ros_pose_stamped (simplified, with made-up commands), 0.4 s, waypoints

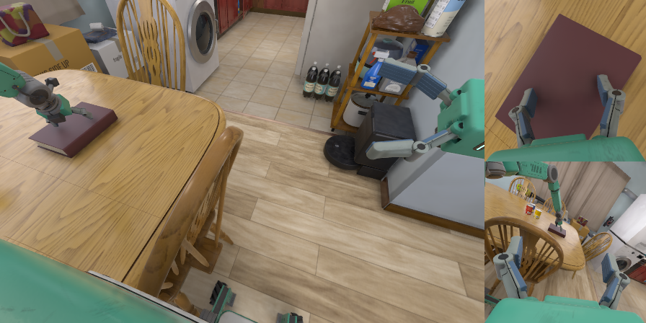R 391 -55 1142, 3 100 -7, 96 -1 28, 116. L 468 812 818, 38 37 -85, 69 -73 -1, 95. Base. Head 20 50. Camera 116 29 1302, 60 22 -77, 34 -94 0
right_pose: {position: {x: 0.3910, y: -0.0554, z: 1.1418}, orientation: {x: -0.448, y: -0.578, z: -0.552, w: 0.400}}
right_gripper: {position: 0.1160}
left_pose: {position: {x: 0.4683, y: 0.8116, z: 0.8182}, orientation: {x: -0.895, y: -0.354, z: -0.252, w: 0.104}}
left_gripper: {position: 0.0955}
base: {forward: 0.0000, left: 0.0000, turn_left: 0.000}
head: {pan: 0.350, tilt: 0.874}

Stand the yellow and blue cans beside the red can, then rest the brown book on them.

right_pose: {position: {x: 0.3909, y: -0.0552, z: 1.1419}, orientation: {x: -0.448, y: -0.579, z: -0.552, w: 0.400}}
left_pose: {position: {x: 0.4746, y: 0.8154, z: 0.8213}, orientation: {x: -0.918, y: -0.331, z: -0.207, w: 0.074}}
base: {forward: 0.0000, left: 0.0001, turn_left: 0.000}
head: {pan: 0.352, tilt: 0.873}
